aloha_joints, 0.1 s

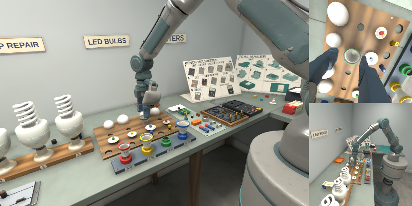R joints -24 38 96 0 45 -67, 563 233 63, 0 0 -100, -100 -1 0, 58. Torso joints 136. Base. Camera -42 502 385, 82 -43 -37, -48 -87 -6
[-0.413, 0.669, 1.678, -0.002, 0.788, -1.162, 0.65, 0.136, 0.000, 0.000, 0.000]

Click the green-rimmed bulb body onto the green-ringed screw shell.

[-0.414, 0.672, 1.681, -0.002, 0.782, -1.162, 0.65, 0.136, 0.000, 0.000, 0.000]
